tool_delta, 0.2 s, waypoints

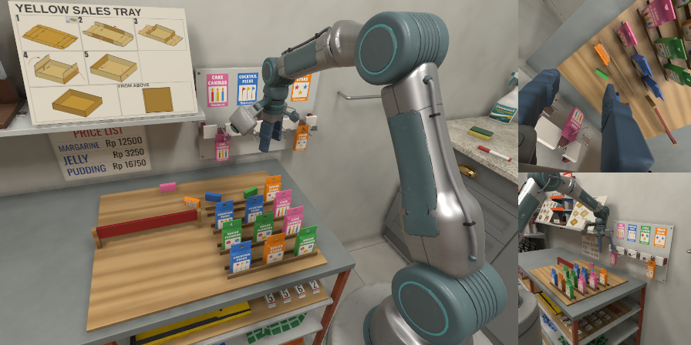R 53 466 819, -7 100 5, -52 0 -86, 68. Base. Camera 1507, 4 57 82, 100 -7 0

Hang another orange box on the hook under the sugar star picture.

R532514567507492563500 B501499500
